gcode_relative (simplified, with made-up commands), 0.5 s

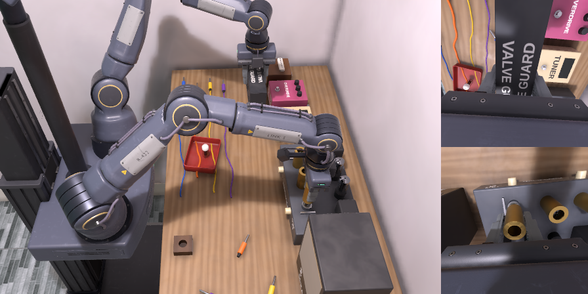R 621 -138 132, -1 1 -100, -1 100 1, 31. L 505 254 192, 0 0 -100, 100 1 0, 49. Base. Camera 375 -789 1050, 1 66 -75, 100 -3 -1

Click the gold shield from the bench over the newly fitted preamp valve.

T1 G91 G1 X-0.8 Y-1.0 Z-23.4 A0.0 B0.0 C0.0 S0.0
T2 G91 G1 X0.0 Y0.0 Z0.0 A0.0 B0.0 C0.0 S38.6
